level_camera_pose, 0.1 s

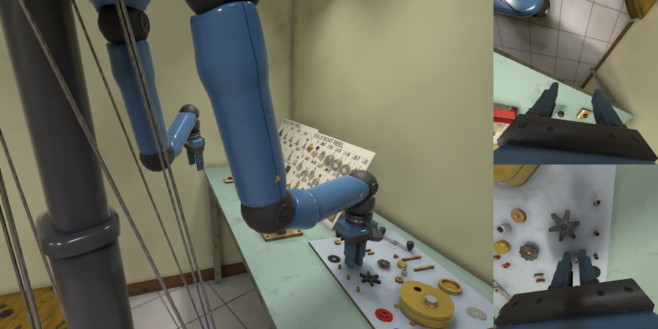R 279 497 685, 0 100 0, -95 0 -31, 17. L -227 364 1198, 2 99 14, -59 -10 80, 64. Base. Camera 527, -1 30 96, 100 3 0
R570624421500600500405500469017 L443591549502599514441490580064 B500500500

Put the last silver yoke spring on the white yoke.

R570624421500600500405500469009
